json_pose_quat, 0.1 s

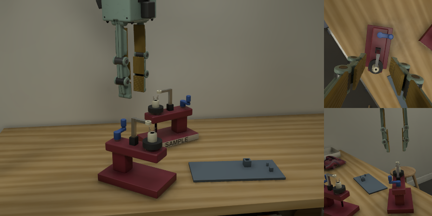R 561 331 275, 0 1 -100, 60 80 1, 54. Camera 522 -557 510, 12 94 -32, 99 -13 0
{"arm": {"position": [0.561, 0.331, 0.275], "rotation": [0.001, 0.314, 0.949, 0.004], "gripper": 0.054}}

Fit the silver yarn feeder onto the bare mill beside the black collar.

{"arm": {"position": [0.562, 0.333, 0.289], "rotation": [-0.003, 0.314, 0.949, 0.001], "gripper": 0.060}}
